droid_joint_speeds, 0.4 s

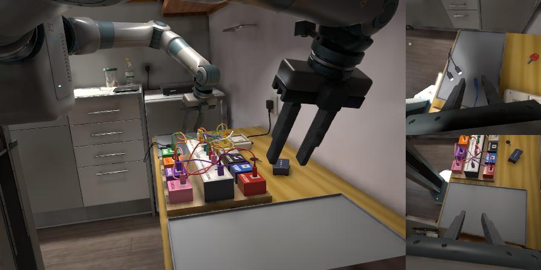R joints 101 62 -108 92 121 -81 -66, 561 -374 211, -18 39 -90, 98 4 -18, 46. L joints 94 45 -121 109 -95 93 -6, 487 381 82, -25 44 -86, 93 36 -9, 46. Torso joints 705. Base. Camera 334 -862 400, 16 95 -26, 98 -18 -6

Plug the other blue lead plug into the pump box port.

[0.00, 0.00, 0.00, 0.00, 0.00, 0.00, 0.00, 0.64, -0.07, -0.04, -0.02, -0.03, -0.09, -0.02, 0.14, 0.64, 0.000, 0.000, 0.000, 0.000]
